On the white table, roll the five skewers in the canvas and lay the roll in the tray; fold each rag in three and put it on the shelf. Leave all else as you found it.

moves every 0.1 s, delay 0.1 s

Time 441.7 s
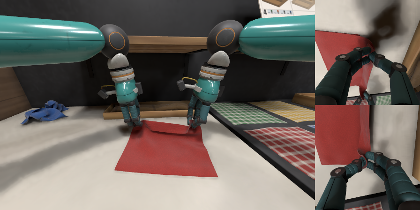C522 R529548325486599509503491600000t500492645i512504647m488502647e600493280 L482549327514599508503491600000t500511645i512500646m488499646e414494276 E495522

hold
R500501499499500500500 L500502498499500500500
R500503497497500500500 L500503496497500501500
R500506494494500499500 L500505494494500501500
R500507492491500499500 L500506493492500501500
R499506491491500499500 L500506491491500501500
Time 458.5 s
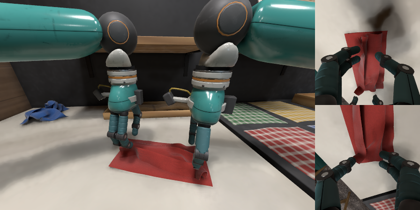C522 R521548297500600500531500595049t500466646i512532647m488532647e594498282 L481548309500600500530500595031t500524646i512477647m488477647e414492277 E495522

L500499500
hold
L500500500
hold
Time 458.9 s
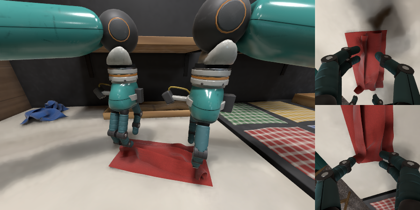C522 R521548297500600500531500595049t500466646i512532647m488532647e594497282 L481548309500600500530500595031t500524646i512477647m488477647e414492277 E495522

R500500500500499500500t500502500i500499500m500499500
R500500499500497500500t500509498i500493499m500493499
R500500498501494500500t500502500i500499500m500499500 L499501500500499500500
R500501496502491500500t500510497i500491498m500491498 L498501500500498500500
R500501495502489500500t500499501i500499500m500499500 L498501500500498500500
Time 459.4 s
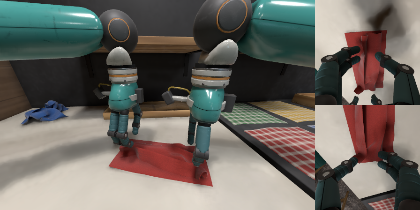C522 R521548296500600502522499598040t500472645i512529646m488529646e595497282 L481548309500600500529500596031t500524646i512477647m488477647e413492277 E495522

R500500495502488500500t500505499i500495499m500495499e503495501 L498501499500498500500
R500500496502487500500t500497502i500502501m500502501 L498501499500498500500
R501500496502487500500t500498501 L498501500500497500500
R501500495501487500500 L498501500
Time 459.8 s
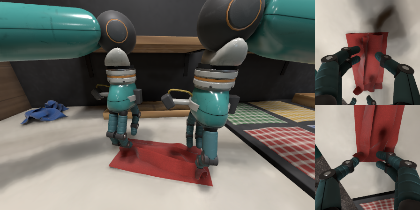C522 R521548294499600504505496600036t500473645i512526646m488526646e596495282 L480548309500600500526500597031t500524646i512477647m488477647e413492276 E495522

R500501495501487500500 L498502500500498500500
R500501495502488500500t500499500 L499502500500497500500
R500500495502488500500 L499501500500497500500
R501500496502487500500 L498501500500498500500
